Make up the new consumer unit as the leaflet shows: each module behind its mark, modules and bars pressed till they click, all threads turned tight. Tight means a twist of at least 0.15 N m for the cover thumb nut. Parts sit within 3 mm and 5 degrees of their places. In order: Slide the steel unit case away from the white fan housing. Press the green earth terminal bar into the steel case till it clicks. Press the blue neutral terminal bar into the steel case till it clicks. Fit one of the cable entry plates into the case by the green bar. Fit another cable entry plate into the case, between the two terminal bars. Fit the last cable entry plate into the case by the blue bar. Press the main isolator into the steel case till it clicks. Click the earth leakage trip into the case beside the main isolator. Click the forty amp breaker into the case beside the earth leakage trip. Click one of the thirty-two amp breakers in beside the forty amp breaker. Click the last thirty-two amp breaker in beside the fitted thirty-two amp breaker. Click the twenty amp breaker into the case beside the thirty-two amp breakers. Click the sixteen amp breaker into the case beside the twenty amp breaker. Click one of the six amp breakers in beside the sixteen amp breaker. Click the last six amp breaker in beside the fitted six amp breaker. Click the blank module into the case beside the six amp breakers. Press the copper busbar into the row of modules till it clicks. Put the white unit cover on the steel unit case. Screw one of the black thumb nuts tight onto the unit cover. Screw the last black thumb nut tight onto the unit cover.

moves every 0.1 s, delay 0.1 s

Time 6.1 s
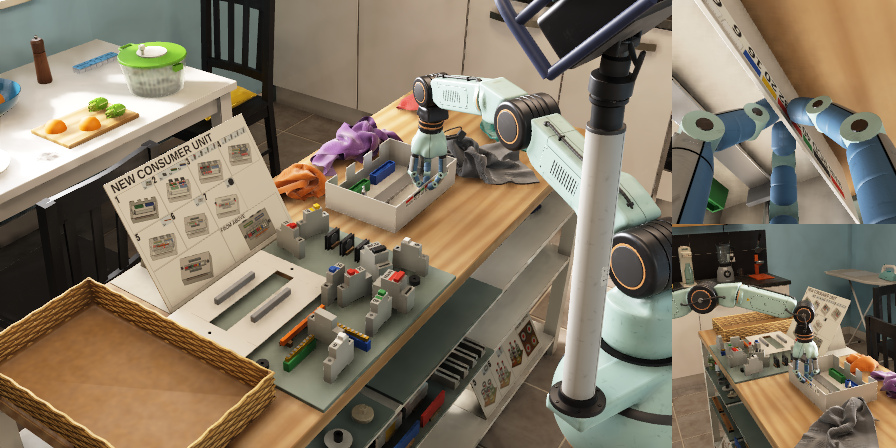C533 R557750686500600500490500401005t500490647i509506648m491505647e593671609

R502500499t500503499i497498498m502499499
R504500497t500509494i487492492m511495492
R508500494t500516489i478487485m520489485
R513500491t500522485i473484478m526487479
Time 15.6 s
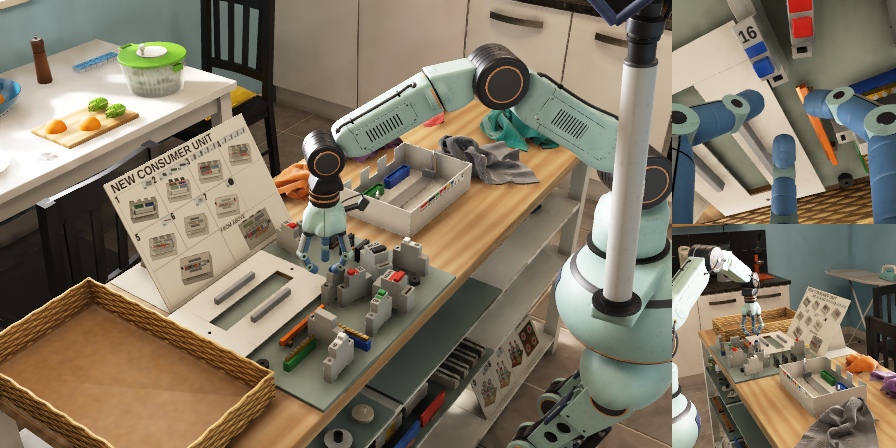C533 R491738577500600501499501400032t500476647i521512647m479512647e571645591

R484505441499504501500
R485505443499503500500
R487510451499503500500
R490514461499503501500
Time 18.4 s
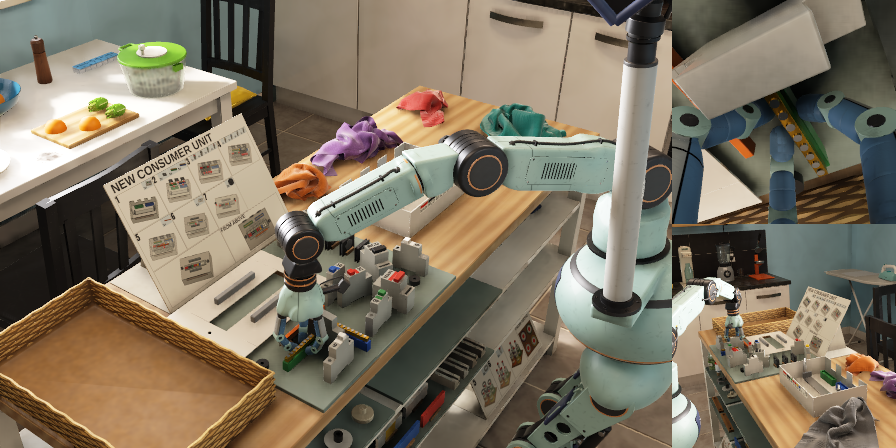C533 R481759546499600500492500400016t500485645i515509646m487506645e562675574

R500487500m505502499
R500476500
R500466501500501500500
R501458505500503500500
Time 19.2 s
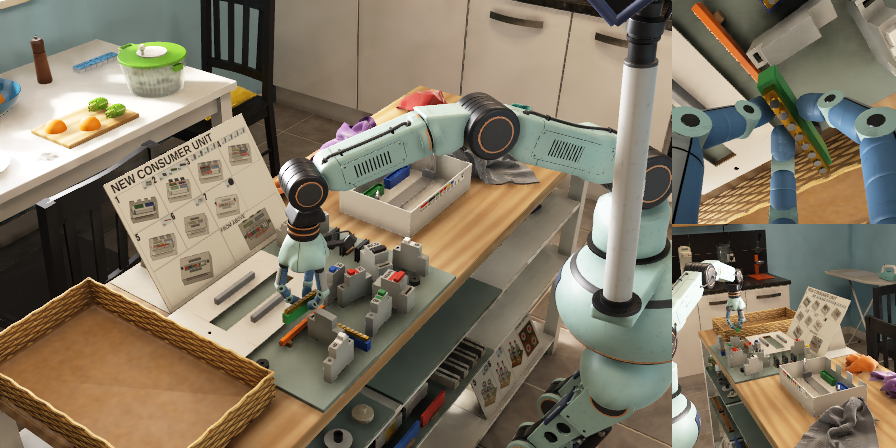C533 R485733558498600500466500406014t500486645i515509646m488505644e568653582

R516496560500537500500i489493494m508498496
R516499561500538501500m507500497
R516499561500539501500i489492494
R516500561500539500500m506501498
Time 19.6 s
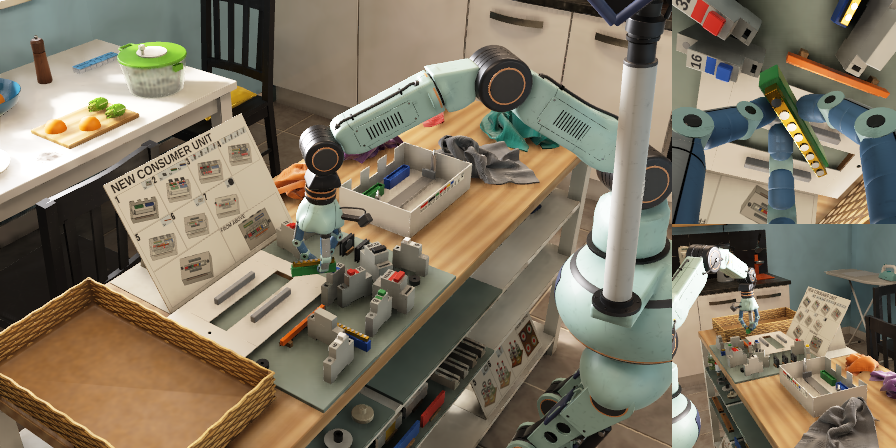C533 R492732585497600501419498441013t500486645i515509646m489504644e574639596

R516500561500539500500
R516499561500539501500
R516499561500539501500m507501498
R517500561500539501500m507502498
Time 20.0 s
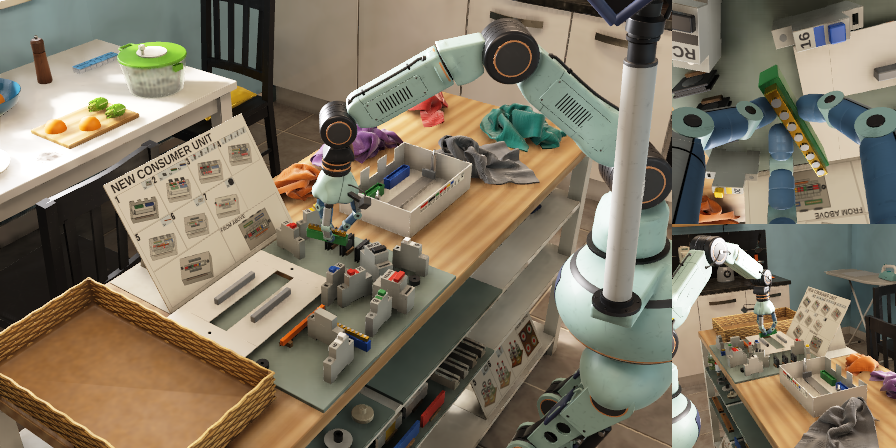C533 R500732612496600502400496497013t500486645i515509646m489504644e580632608

R516500561499539502500
R516500561499539502500
R517500561500538501500i490492494
R516499562500539501500
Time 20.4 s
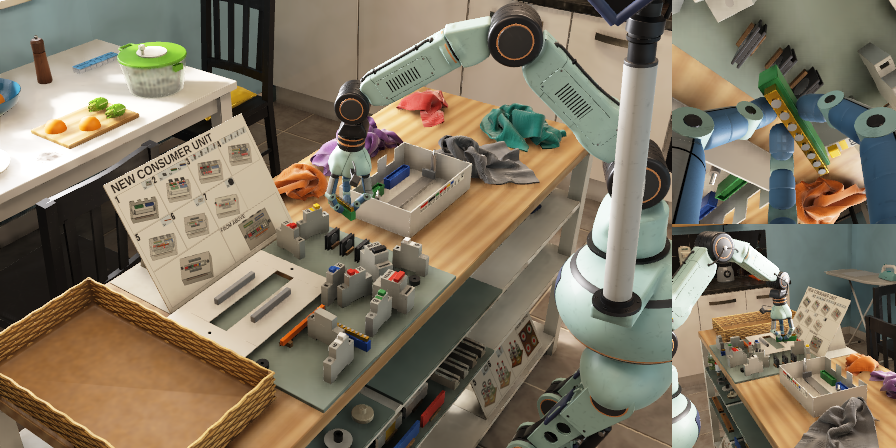C533 R507732640495600503416494555013t500486645i516509646m489505644e585630620

R516500560499539502500
R516500560499538502500
R516500562499539502500
R516501560499538502500i489494495m506498497
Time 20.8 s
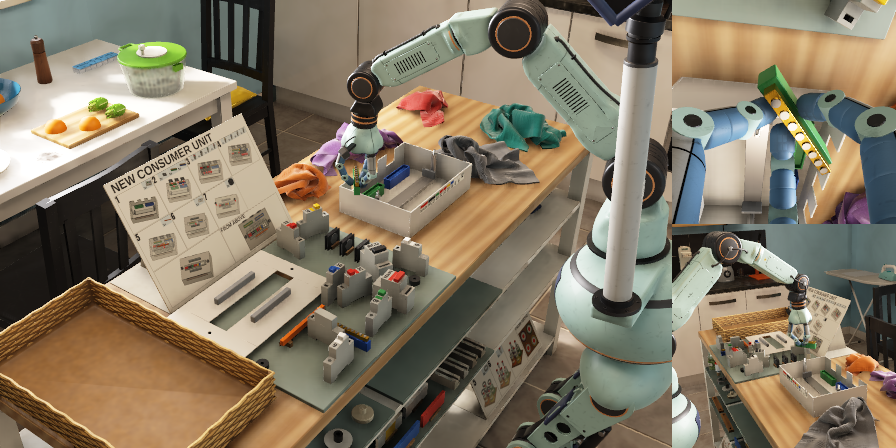C533 R515732667494600503462495592013t500486645i516509646m489505644e588631631

R515503558499537502500
R513511548499530502500
R510520535500522502500i489493494
R505520519500513501500m507500497
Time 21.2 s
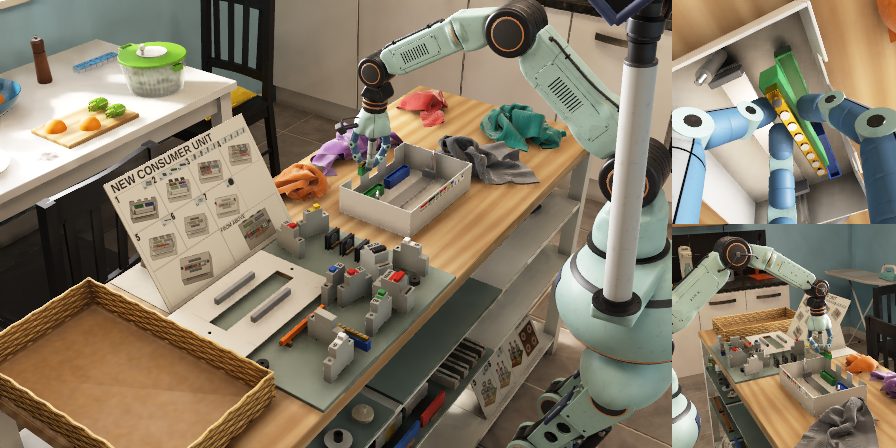C533 R521738688493600504508496600013t500486645i516509646m489504644e589636642

R501514506
R500508500t500503498i491494495m505501498
R500502499501500500500t500502499i493494497m503502499
hold
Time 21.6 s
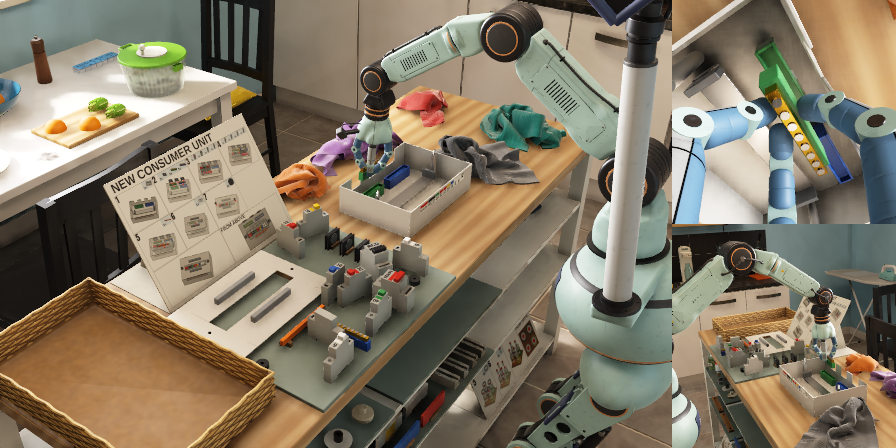C533 R521741690493600505512496599013t500486645i516509646m489504644e588638643

Rt500502499m504502499
hold
R500502500501499499500
R499505500501498499500
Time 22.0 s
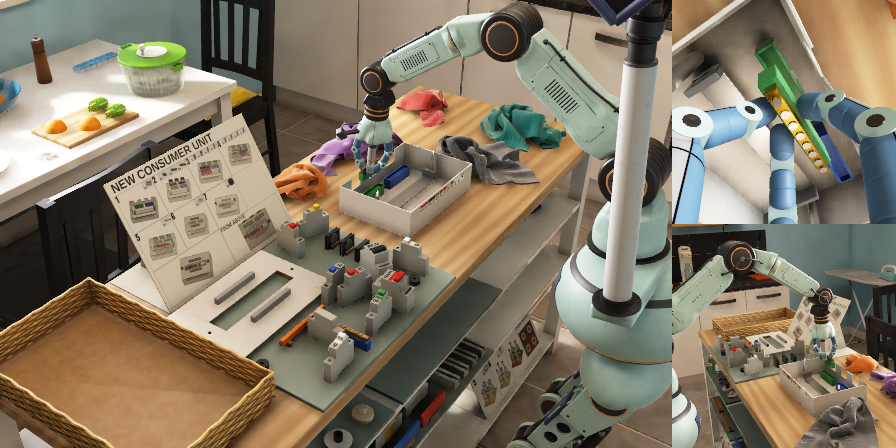C533 R521742690494600505512495599014t500486645i516509647m489505644e588638643

R499509499502497498500
R499514499503497497500
R500519499
R500521500
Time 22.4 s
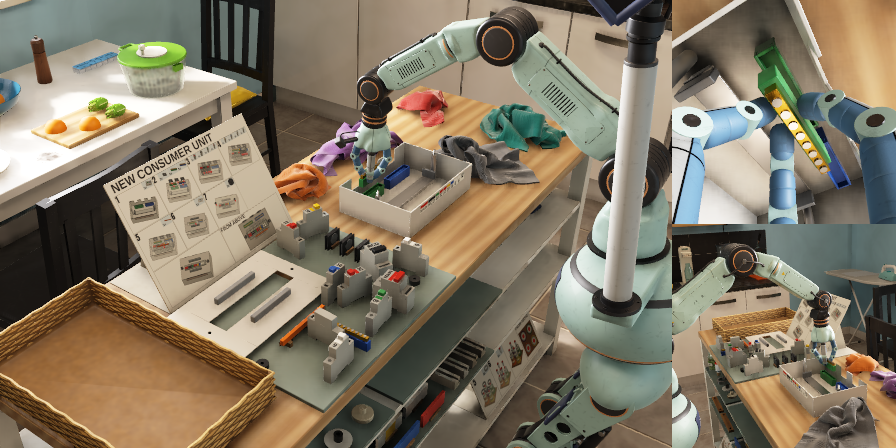C533 R521748689496600508508492599014t500486645i516509647m489505644e585641643

R500518500
R500513500
R500509500
R500506500
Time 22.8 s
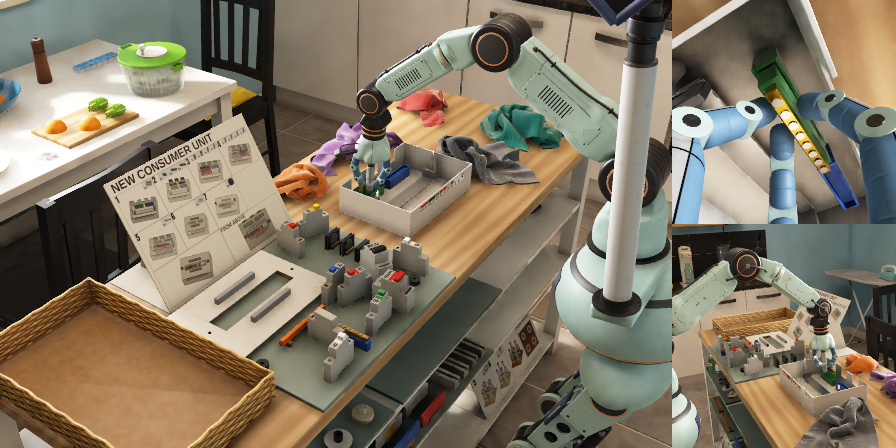C533 R521754689496600508508492599014t500486645i516509647m489505644e584644644

R500504500t500502499i492494495
R500502500
R500501500
Rm504502499
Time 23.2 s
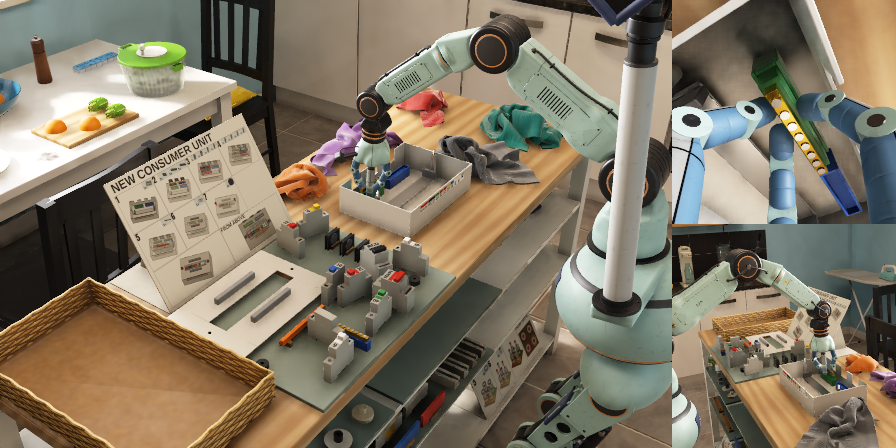C533 R521755689496600508508492599014t500486645i516509646m489504644e583645644

hold
hold
Rt500501499i496497498m502501499
Rt500499500i499500500m500499500
Rt500498500i502501500m498501500
Rt500497500i503501500m497502500
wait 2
R500498500i499500500
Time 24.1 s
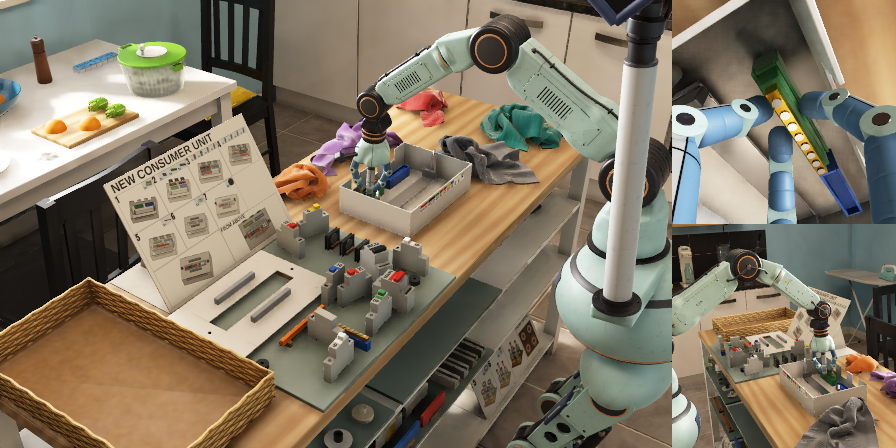C533 R521755689496600508508492599020t500482645i519510646m486505644e583645644

R500494500t500498501i499500500m498502501
R499488501499500500500t500497501m497504502
R498483502t500497501i501500500m497504502
R495487504497502498500t500498501
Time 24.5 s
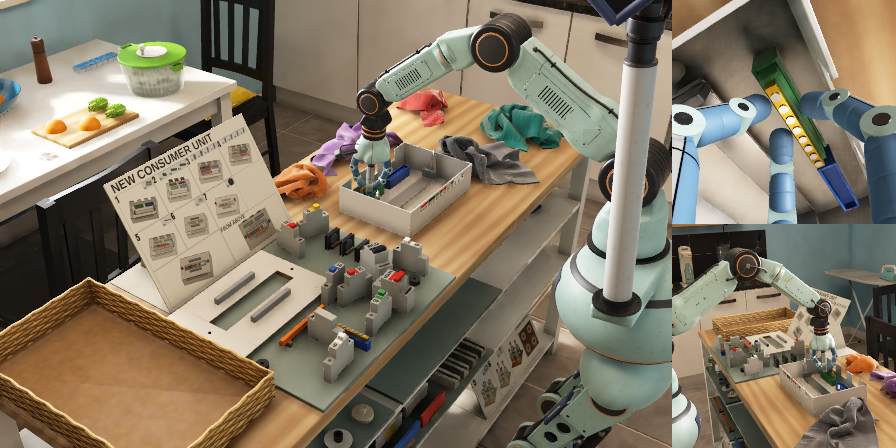C533 R521752690496600507508493599023t500480646i518510646m484508645e584643644

R491495508494504496500m498502501
R491503508494503497500t500499501
R496507504
R500508500
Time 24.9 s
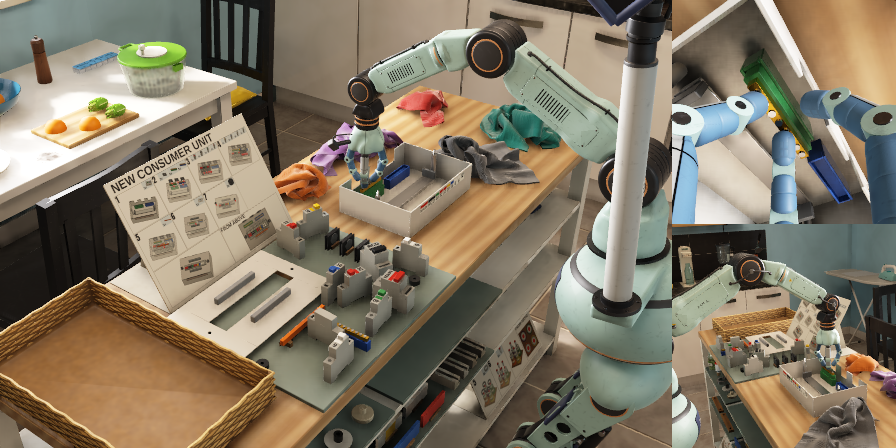C533 R518750692500600501512499599027t500479646i519510646m482510646e582649647

R501511500500501499500
R501513500m499501501
R501514500
Rt500498501
